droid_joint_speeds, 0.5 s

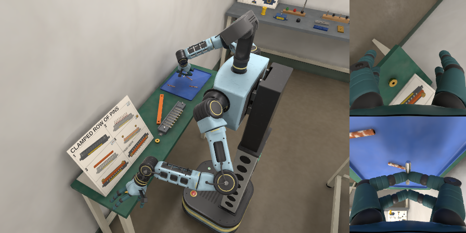R joints 80 49 -106 85 61 -80 35, 520 -380 62, 8 -45 -89, 98 17 0, 0, tips 19 -7 109, 19 8 110, -19 5 108, -19 -5 109. L joints -52 29 48 124 26 -72 -136, 241 600 84, 23 50 -84, 50 68 54, 112, tips 19 66 131, 19 -66 131, -19 -66 131, -19 66 131. Torso joints 699. Base. Camera -191 911 1134, 37 -59 -72, -85 -53 1

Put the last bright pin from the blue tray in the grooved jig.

[-0.05, -0.18, 0.13, 0.00, 0.18, -0.33, 0.58, 1.00, 0.000, -0.004, 0.002, 0.000, 0.004, 0.004, 0.000, 0.004, 0.004, 0.000, -0.003, 0.004, 0.00, 0.00, 0.00, 0.00, 0.00, 0.00, 0.00, 0.00, 0.000, 0.000, 0.000, 0.000, 0.000, 0.000, 0.000, 0.000, 0.000, 0.000, 0.000, 0.000, 0.000, 0.000, 0.000, 0.000]
